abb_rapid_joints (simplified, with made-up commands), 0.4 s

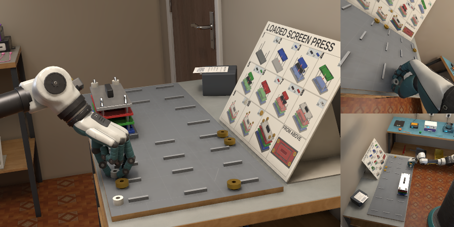R joints 13 26 83 3 -67 40, 494 -470 887, 0 0 -100, 77 -64 0, 12, tips 16 33 124, 24 60 125, 7 60 125, -10 40 60, -21 39 54. Torso joints 442. Base. Camera 92 -1352 1327, 50 80 -32, 83 -55 -7
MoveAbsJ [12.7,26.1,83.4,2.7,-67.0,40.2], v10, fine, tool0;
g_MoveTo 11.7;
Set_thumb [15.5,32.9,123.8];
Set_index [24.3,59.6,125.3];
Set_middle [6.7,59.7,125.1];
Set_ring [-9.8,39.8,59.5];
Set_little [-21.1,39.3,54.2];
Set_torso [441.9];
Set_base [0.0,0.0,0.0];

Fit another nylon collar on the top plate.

MoveAbsJ [13.3,28.4,89.2,4.9,-73.3,40.2], v100, fine, tool0;
g_MoveTo 0.0;
Set_thumb [16.2,43.5,120.5];
Set_index [23.1,53.7,123.4];
Set_middle [6.4,54.6,123.1];
Set_ring [-9.8,40.9,57.2];
Set_little [-21.3,40.6,51.9];
Set_base [0.2,0.0,0.0];
